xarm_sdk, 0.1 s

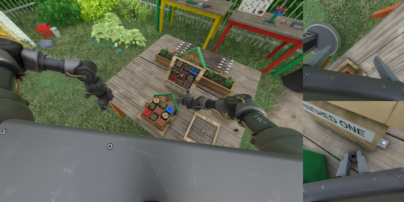R 625 -204 22, 63 14 -76, 22 -98 0, 18. L 390 325 231, 0 -1 -100, 100 7 0, 110. Base. Camera 115 8 847, 48 6 -88, 12 -99 0
right.set_servo_cartesian([625.3, -203.8, 22.2, -180.0, -40.3, 12.7])
right.set_gripper_position(141)
left.set_servo_cartesian([390.4, 325.3, 230.6, -180.0, 0.3, 93.8])
left.set_gripper_position(850)
base.move(0.0, 0.0, 0.0)

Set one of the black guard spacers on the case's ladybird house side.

right.set_servo_cartesian([623.5, -204.0, 24.0, -179.9, -40.3, 12.7])
right.set_gripper_position(66)
base.move(-0.1, 0.0, 0.0)
